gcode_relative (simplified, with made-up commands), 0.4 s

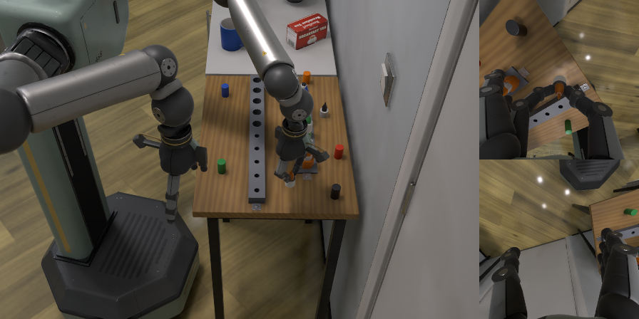R 418 -301 261, 0 0 -100, 0 100 0, 126, tips 0 -75 145, 23 74 147, 0 74 147, -23 74 147. L 612 -59 101, 0 1 -100, -47 -89 -1, 11, tips 0 15 144, 23 -87 140, 0 -13 146, -23 -86 141. Base. Camera 734 -1008 1156, -18 66 -73, 97 25 -1

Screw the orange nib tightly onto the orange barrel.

T2 G91 G1 X5.3 Y24.5 Z29.3 A0.1 B-0.5 C43.0 S0.0
T2 M100 (index) 0.0 5.3 3.0
T2 M100 (ring) 0.0 2.5 1.3
